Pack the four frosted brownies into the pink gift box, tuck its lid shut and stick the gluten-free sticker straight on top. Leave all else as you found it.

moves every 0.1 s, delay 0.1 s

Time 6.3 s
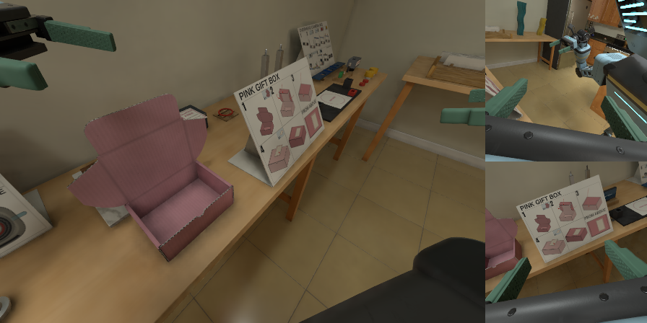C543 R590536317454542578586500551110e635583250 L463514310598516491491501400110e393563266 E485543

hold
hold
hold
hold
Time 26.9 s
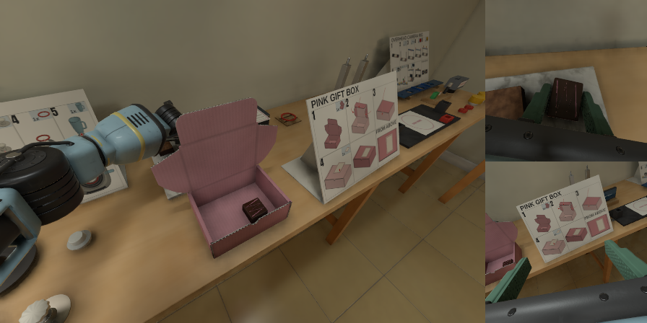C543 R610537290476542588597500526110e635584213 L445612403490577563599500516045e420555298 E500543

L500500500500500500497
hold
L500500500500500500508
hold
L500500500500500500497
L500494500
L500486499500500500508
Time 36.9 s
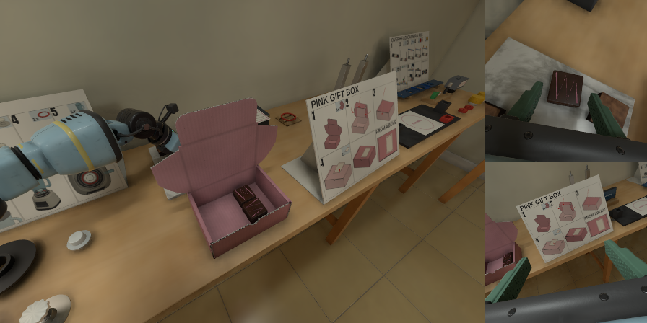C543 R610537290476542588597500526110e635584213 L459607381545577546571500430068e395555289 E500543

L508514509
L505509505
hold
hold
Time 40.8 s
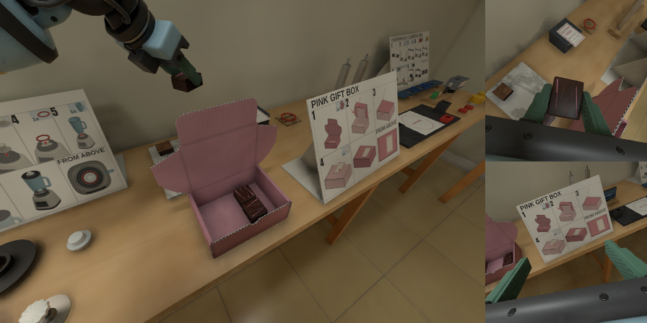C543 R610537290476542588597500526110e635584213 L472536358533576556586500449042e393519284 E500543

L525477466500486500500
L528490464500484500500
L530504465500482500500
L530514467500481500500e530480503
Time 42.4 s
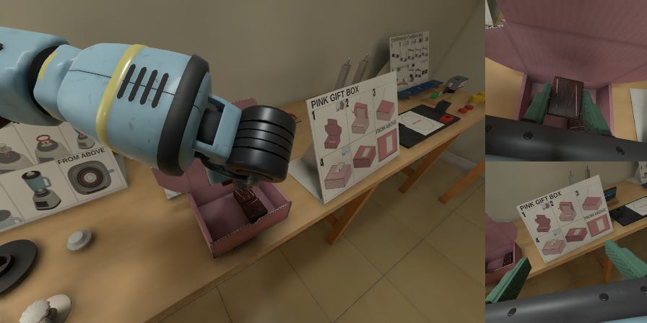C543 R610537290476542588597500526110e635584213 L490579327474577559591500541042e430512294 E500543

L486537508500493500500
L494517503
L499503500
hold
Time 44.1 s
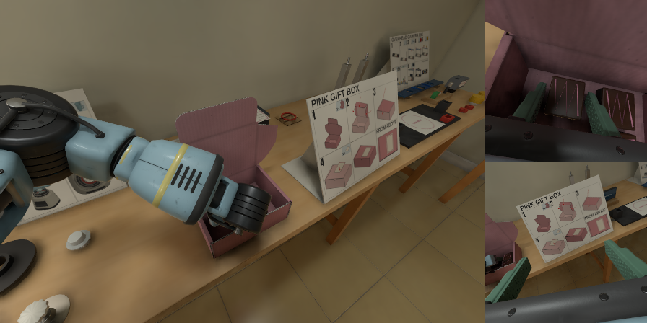C543 R610537290476542588597500526110e636583213 L485613328469577556588500548058e433534300 E500543

L500464499
L499453497499502500500e488469494
L498450495498504500500e486465491
L497448494496507499500e479467489
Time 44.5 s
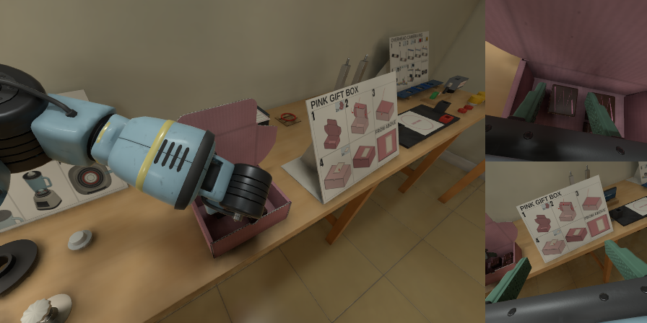C543 R610538290476542588597500526110e635585213 L485599328471577557589500546058e430528299 E500543

L495451490494509500500e475473488
L494447490494510500500e474469485
L493452488493511500500e474474484
L493450488493513499500e472477482
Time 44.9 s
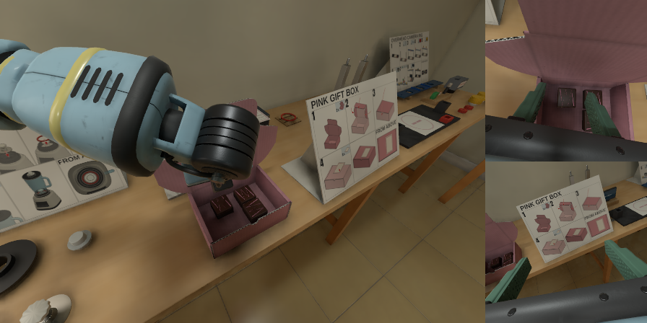C543 R610537290476542588597500526110e635584213 L482576324478582553594504533058e420514293 E500543

L492451487493514499500e472481481
L490451489492514499500e472484481
L487452491492515498503
L484455497493516498500
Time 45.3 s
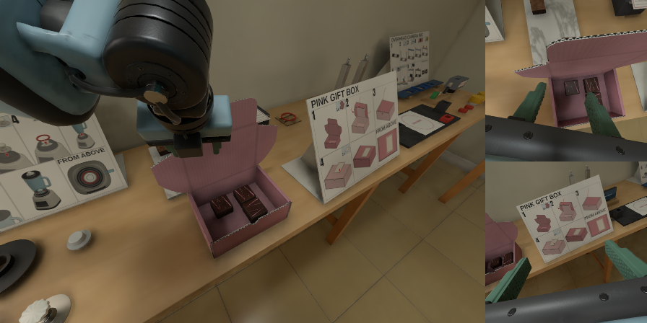C543 R610537290476542588597500526110e635584213 L478554319490588547599505512058e408505285 E500543

L480461503493516498500
L475468512493517498500
L471476520494518498500
L469489528496517498500
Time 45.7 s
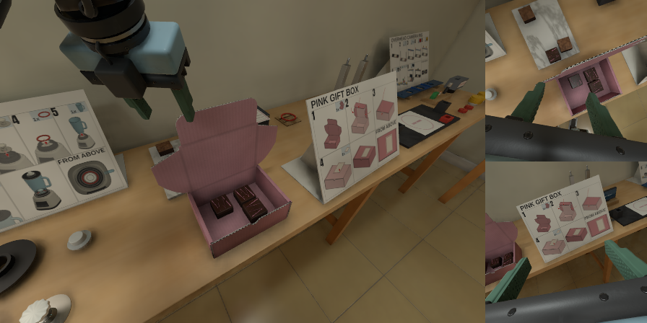C543 R610537290476542588597500526110e635584213 L469538322504592538599501486061e395505279 E500543

L468500533497517499503
L472513532498518499500
L479524528499518499500e486523500
L485534523500518499500e487524500
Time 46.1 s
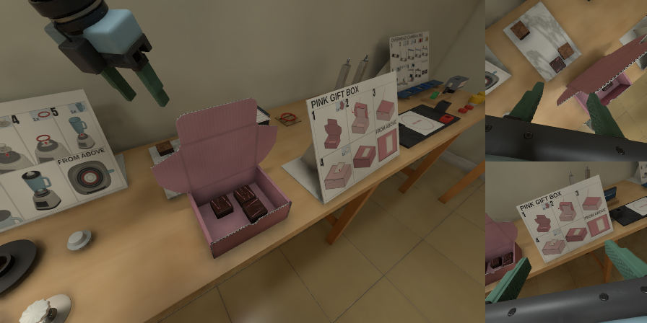C543 R610537290476542588597500526110e635584213 L456540335516594531592497460064e387513277 E500543

L490540519501518499500e489525501
L495546515501518500500e492527503
L498550513501517500503e495526504
L501552511501517500500e497524504
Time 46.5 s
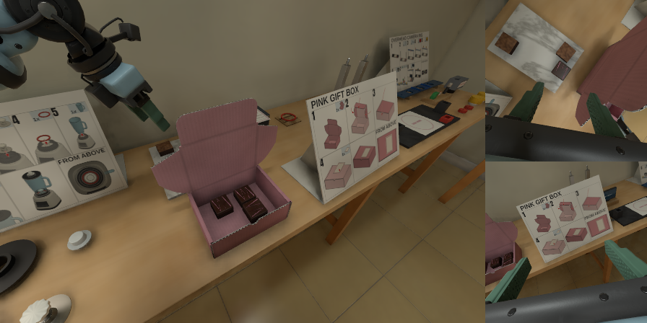C543 R610537290476542588597500526110e635584213 L453559343525593526577497437064e383524278 E500543

L502552509501516501500
L502552508502515501500
L503552508502515501500
L504552508501513501500
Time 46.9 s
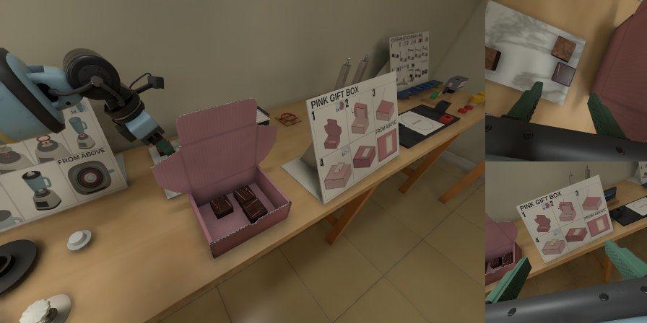C543 R610537290476542588597500526110e635584213 L454582347530593521560499420067e382535280 E500543

L505548508501511501500
L504530505
L501509501500502500500
L500499500
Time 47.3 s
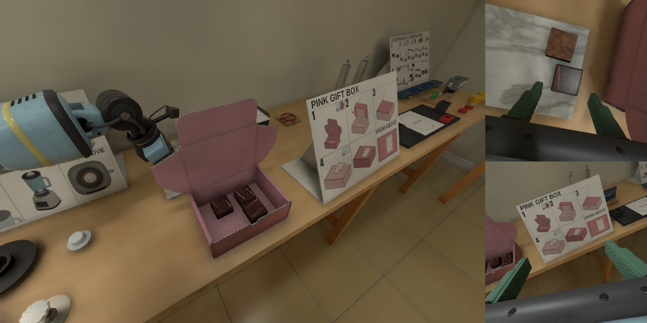C543 R610537290476542588597500526110e635584213 L455598349531593518549500413067e385545283 E500543

hold
L501502500
L504513501
L507525503
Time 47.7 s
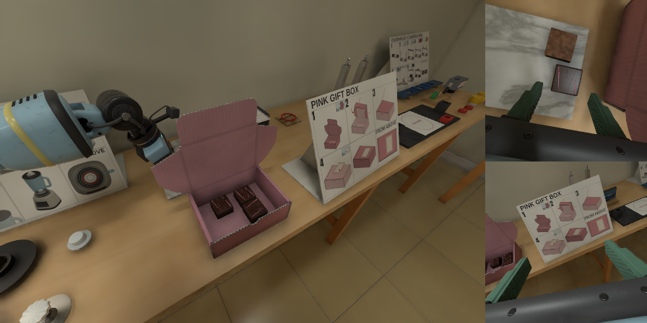C543 R610537290476542588597500526110e635584213 L456599350532593517548500413067e385545283 E500543

L508527504
L507522504e507506505
L507519503
L505516503
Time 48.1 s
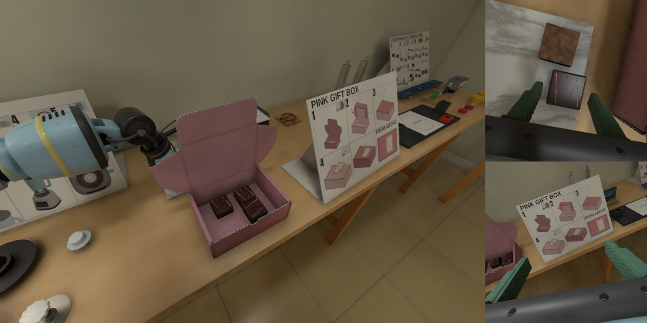C543 R610537290476542588597500526110e635584213 L459609351532593517548499413067e388549285 E500543

L503511502
hold
hold
L500499500500500500478
L500500500
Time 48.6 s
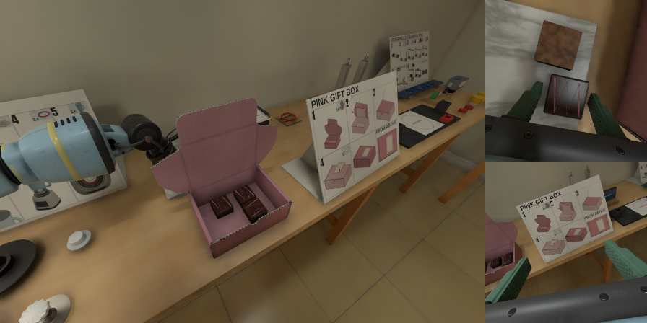C543 R610537290476542588597500526110e635584213 L460613352532593517549500413067e390551286 E500543

hold
hold
hold
hold
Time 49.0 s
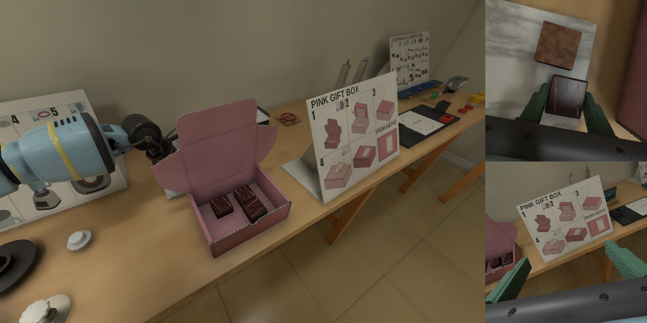C543 R610537290476542588597500526110e635584213 L460613352532593517549500413047e390551286 E500543

hold
L500494500500500500497
L500484501500500500496
L501467504500497500508
L502455506500494500508
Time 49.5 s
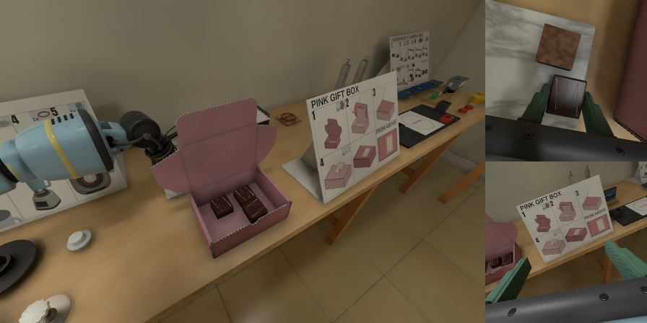C543 R610537290476542588597500526110e635584213 L460610352532593517549500413045e389549286 E500543

L504449509500492500500
L504449512500491500500
L504449514500491500500
L504449513500490500500e514473506
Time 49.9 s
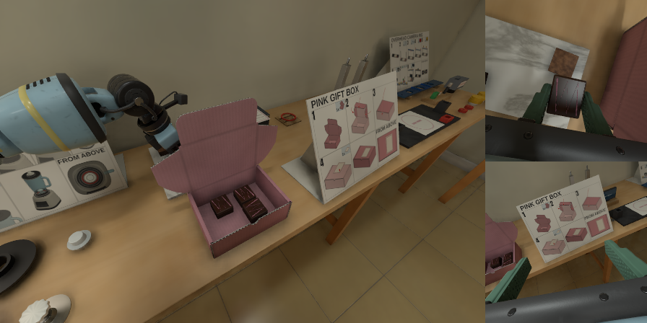C543 R610537290476542588597500526110e635584213 L461589356529593521558500419044e392540288 E500543

L504449511500489500500e514470505
L502449508500489500500
L500450499500487500500
L496452489500484500500
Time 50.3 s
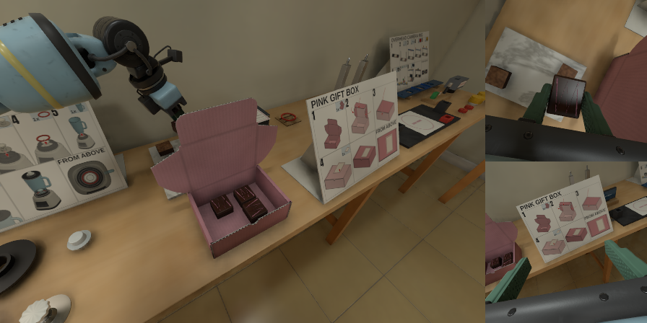C543 R610537290476542588597500526110e635584213 L463570360526593524569500428044e397528290 E500543

L493459479501482500500
L491468471500482500500
L488476463500482500500
L487482457499482500500
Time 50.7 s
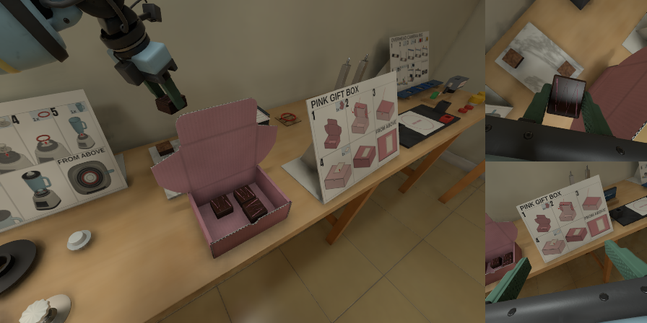C543 R610537290476542588597500526110e635584213 L460549353518593531586500450044e394519285 E500543

L487487454499483500500
L489493453499483500500e482487479
L494500456499482500500
L500506461499482500500
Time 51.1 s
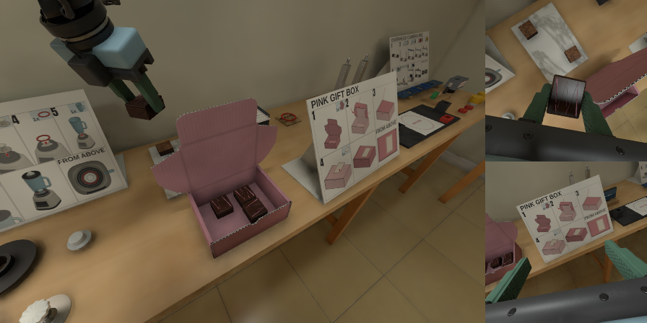C543 R610537290476542588597500526110e635584213 L454543333509593535597500474044e385513276 E500543

L508514467499482500500
L515521472499482500500
L523528479499483500500
L529534486499484500500
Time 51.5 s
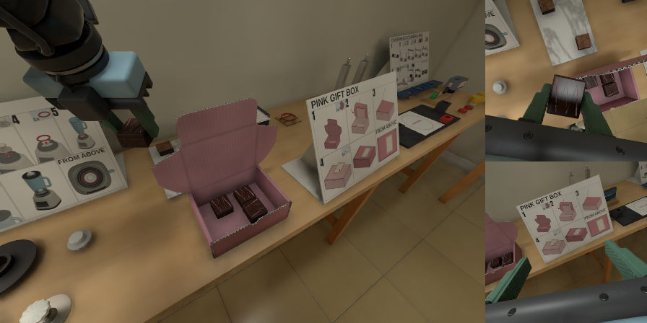C543 R610537290476542588597500526110e635584213 L457548318499593536600500502044e385511274 E500543

L532538493500485500500
L533539498500487500500e536502524
L534538501500488500500e539504524
L534538502500488500500e540510524
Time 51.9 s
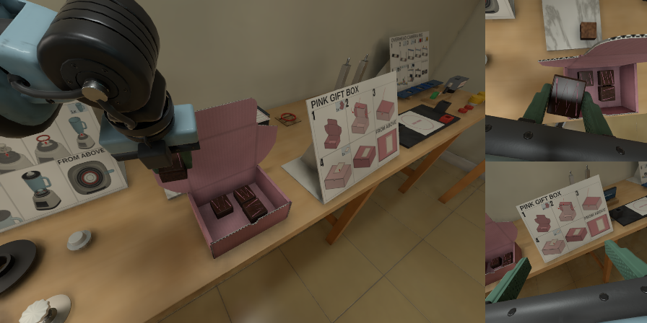C543 R610537290476542588597500526110e635584213 L470564314491593535597500524044e398511284 E500543

L534539502500489499500e540514522
L532540502500490499500e540516519
L530540502500490500500e540519517
L527538502500491500500e536521514
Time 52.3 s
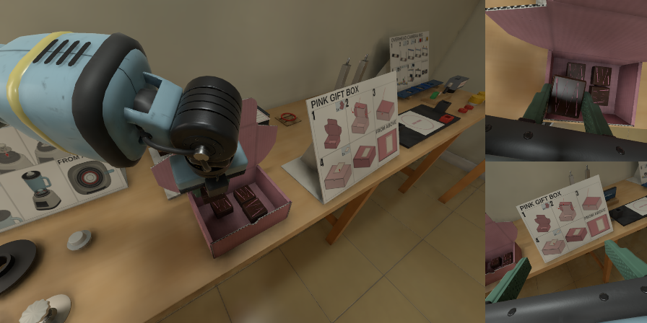C543 R610537290476542588597500526110e635584213 L483579315486593533592500539044e416516293 E500543

L516524501501495500500e521512507
L505508500
hold
hold
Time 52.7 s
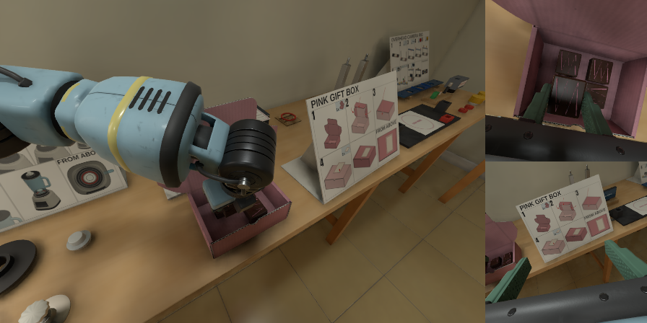C543 R610537290476542588597500526110e635584213 L492592315482593532588500548044e426522297 E500543

L501520498
L503539496
L502545497
L501540498
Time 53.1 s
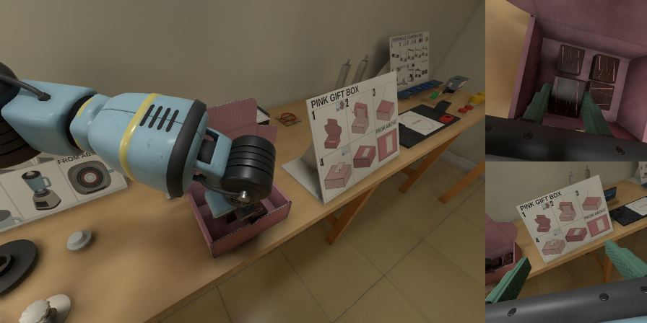C543 R610537290476542588597500526110e635584213 L493600314483593532588500548044e428526298 E500543

L500530499
L499520500500500500515e504508501
L499510500e503502500
L500503500
